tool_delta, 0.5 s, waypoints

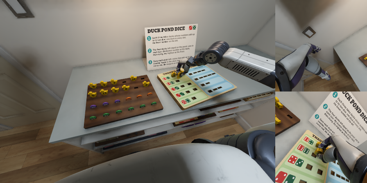R 278 395 464, 0 100 0, -36 0 93, 8, tips 15 34 125, 24 56 126, 6 57 126, -10 42 56, -22 42 51. L -508 67 367, 0 100 0, 25 0 -97, 96, tips 15 12 123, 21 -106 124, 4 -106 125, -13 -107 122, -28 -104 102. Base. Head -15 51. Camera 1285, 0 78 63, 100 0 0

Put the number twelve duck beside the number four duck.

R496500520500500500492t502510497i499494498m500496498r500501500l501498501 L500501500 B500500500
